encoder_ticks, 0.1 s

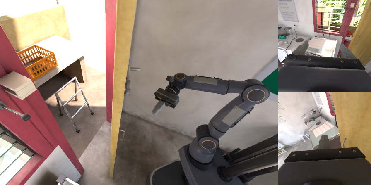R joints 39 -18 -8 110 62 70 93, 381 -356 1259, 84 46 -28, 40 -88 -26, 0. L joints 56 -32 -3 141 78 79 53, 313 257 1212, 88 -46 -7, -47 -88 -3, 110. Torso joints 538. Camera 660 -104 1755, -38 -57 -73, -91 38 17
2497,1845,1956,3304,2753,2841,3107,0,2681,1684,2009,3651,2934,2950,2652,110,538

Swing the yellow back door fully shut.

2516,1807,2005,3295,2733,2732,3175,0,2681,1684,2009,3651,2934,2950,2652,110,538
